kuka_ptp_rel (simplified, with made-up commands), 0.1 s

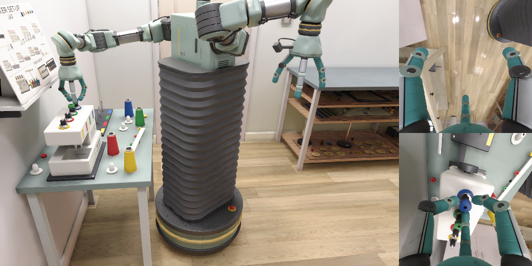R joints 78 31 -71 81 122 -126 -37, 574 -195 255, 0 0 -100, -64 77 0, 30, tips 0 -23 146, 20 11 147, -20 11 147. L joints 107 24 64 110 24 127 86, 164 587 440, 0 0 -100, 0 -100 0, 142, tips 0 82 147, 71 -41 147, -71 -41 147. Torso joints 400. Base. Camera 956 997 698, -61 -65 -46, -74 67 3

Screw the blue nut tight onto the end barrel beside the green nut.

R: PTP_REL {A1 0.07, A2 -0.01, A3 0.04, A4 -0.06, A5 0.23, A6 -0.27, A7 -2.05}
R: GRIP(29.8)
